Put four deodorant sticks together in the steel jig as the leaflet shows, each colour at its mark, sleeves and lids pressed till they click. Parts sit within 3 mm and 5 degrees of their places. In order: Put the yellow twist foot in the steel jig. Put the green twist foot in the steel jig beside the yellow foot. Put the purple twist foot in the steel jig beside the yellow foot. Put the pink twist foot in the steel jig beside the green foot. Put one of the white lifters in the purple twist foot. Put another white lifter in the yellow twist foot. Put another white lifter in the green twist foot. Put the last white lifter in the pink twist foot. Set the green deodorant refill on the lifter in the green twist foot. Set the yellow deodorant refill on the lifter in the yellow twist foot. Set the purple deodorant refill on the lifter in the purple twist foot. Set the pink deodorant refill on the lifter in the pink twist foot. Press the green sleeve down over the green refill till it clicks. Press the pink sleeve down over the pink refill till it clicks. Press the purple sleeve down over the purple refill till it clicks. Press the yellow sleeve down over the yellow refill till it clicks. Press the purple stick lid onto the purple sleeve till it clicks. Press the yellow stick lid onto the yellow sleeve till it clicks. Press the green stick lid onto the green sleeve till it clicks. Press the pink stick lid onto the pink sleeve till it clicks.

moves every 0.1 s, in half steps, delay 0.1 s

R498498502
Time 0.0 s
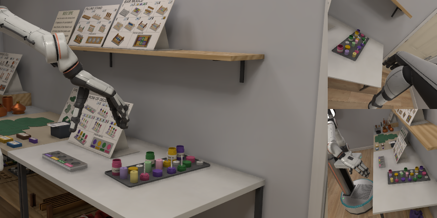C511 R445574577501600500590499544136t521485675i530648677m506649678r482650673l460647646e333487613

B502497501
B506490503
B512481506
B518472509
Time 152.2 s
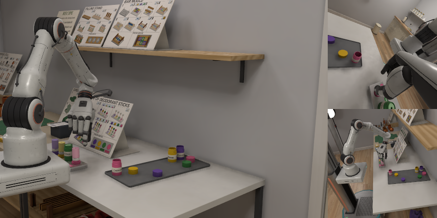C511 R414620695499600499500499400030t522531677i522602678m509562605r486557594l470555584e389497647

R595516445
R591516447
R587514447
R578514454498500496500
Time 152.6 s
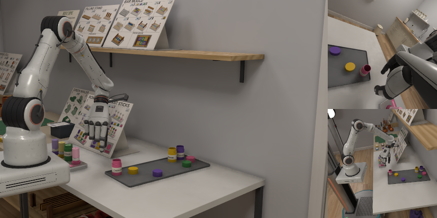C511 R434624683498600499500499400030t522531677i522602678m509562605r486557594l470555584e397496643

R562516462
R537518478
R513518489
R502512496
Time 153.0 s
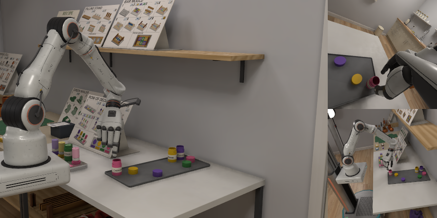C511 R448627676499600499500499400030t522531677i522602678m509562605r486558594l470555584e403497642

hold
hold
R502516496
R502534496
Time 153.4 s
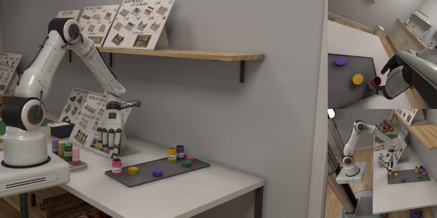C511 R448629675500600498500498400030t522531677i522602678m509562605r486558594l470555584e403498643

R500542496
R500540498
R500530498
R500516498500500500500
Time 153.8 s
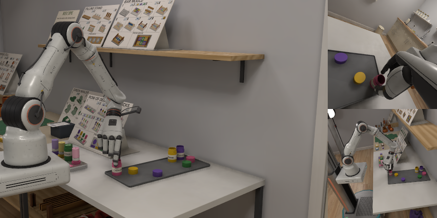C511 R448638675500600498500498400030t522531677i522602678m509562605r486558594l470555584e406502647

R500504498
hold
hold
Rt500504500i500497500
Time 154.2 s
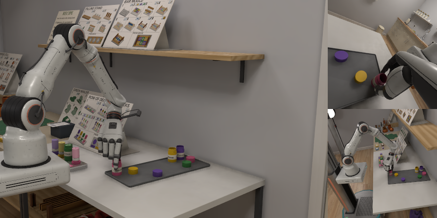C511 R448640675500600498500498400030t522531677i522602678m509562605r486557594l470555584e406503648

Rt500507500i500494500
hold
Rt500506500i500494500
Rt500502499i500498499
Rt500510497i501490497m500500498r500500498l501500499
